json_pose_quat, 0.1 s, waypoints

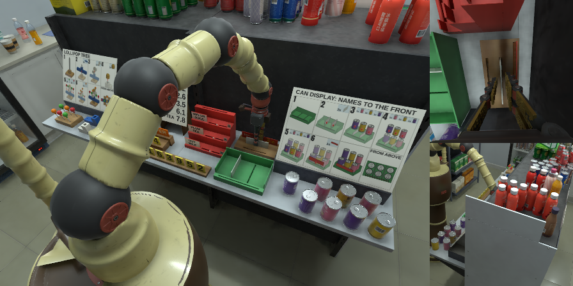R 734 137 912, 0 0 -100, 95 31 0, 20. Base. Camera 39 -335 1702, 48 54 -69, 70 -71 -6
{"arm": {"position": [0.734, 0.137, 0.912], "rotation": [0.000, 0.586, 0.810, -0.001], "gripper": 0.020}, "base": [0.000, 0.000, 0.000]}

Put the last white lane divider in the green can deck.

{"arm": {"position": [0.734, 0.137, 0.913], "rotation": [0.002, 0.581, 0.814, 0.001], "gripper": 0.000}}
